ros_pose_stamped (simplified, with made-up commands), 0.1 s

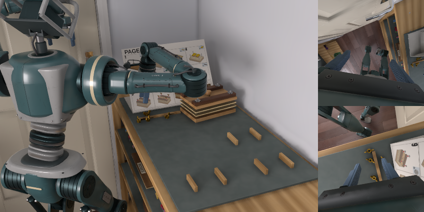R 272 -284 119, -10 15 -98, 85 53 -1, 58. L 388 150 310, 0 0 -100, 0 -100 0, 110. Base. Camera -982 -743 708, 86 27 -43, 28 -96 -4
right_pose: {position: {x: 0.2718, y: -0.2837, z: 0.1195}, orientation: {x: -0.483, y: -0.871, z: -0.040, w: 0.079}}
right_gripper: {position: 0.0576}
left_pose: {position: {x: 0.3884, y: 0.1501, z: 0.3100}, orientation: {x: -1.000, y: 0.000, z: 0.000, w: 0.000}}
left_gripper: {position: 0.1100}
base: {forward: 0.0000, left: 0.0000, turn_left: 0.000}

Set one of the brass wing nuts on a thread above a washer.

right_pose: {position: {x: 0.2555, y: -0.2626, z: 0.0964}, orientation: {x: -0.444, y: -0.890, z: -0.046, w: 0.090}}
left_pose: {position: {x: 0.3886, y: 0.1501, z: 0.3099}, orientation: {x: -1.000, y: 0.000, z: 0.000, w: 0.000}}
base: {forward: -0.0002, left: -0.0001, turn_left: 0.000}
